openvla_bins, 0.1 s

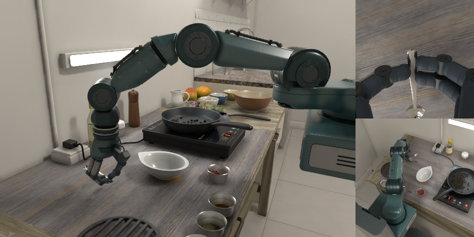R -179 158 703, -6 94 34, -69 21 -70, 3, tips 0 -11 108, 10 7 108, -10 6 110. Camera 426, 1 -95 -30

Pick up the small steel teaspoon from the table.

140 123 124 127 127 126 0 128 128 128 128 128 128 128 128 128
